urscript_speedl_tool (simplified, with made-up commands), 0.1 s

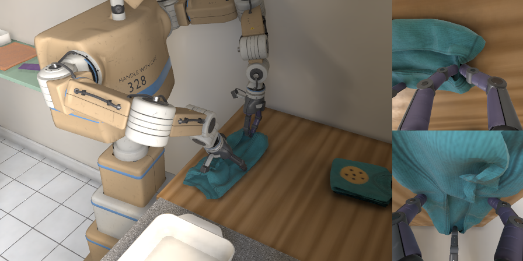R 101 802 956, 34 82 46, -80 0 60, 99, tips 0 -58 146, 0 58 147. L 184 770 1063, -1 100 0, 60 1 80, 0, tips 0 10 145, 0 -5 147. Base. Camera 1720, 0 58 81, 100 0 0

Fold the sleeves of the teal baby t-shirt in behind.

right: speedl(in_tool([0.000, 0.000, 0.000, 0.00, 0.00, 0.00]), a=5)
right: rq_move(55)
right: set_thumb([0.000, 0.000, 0.000])
right: set_index([0.000, 0.000, 0.000])
left: speedl(in_tool([0.007, -0.032, -0.065, 0.00, 0.00, 0.00]), a=5)
left: rq_move(255)
left: set_thumb([0.000, 0.000, 0.000])
left: set_index([0.000, 0.000, 0.000])
set_base([0.000, 0.000, 0.00])
